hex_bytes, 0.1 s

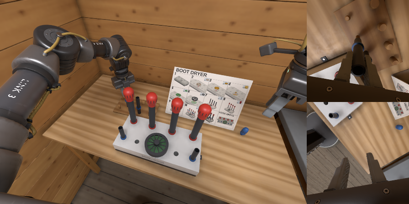R 318 273 237, 1 100 0, 65 0 76, 34. L -158 524 565, 0 100 1, 83 -1 56, 21. Base. Camera 695, 0 73 69, 100 0 0

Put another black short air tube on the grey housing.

800800800800800800B0D7A977F70C7FA8307FEFFE800800800
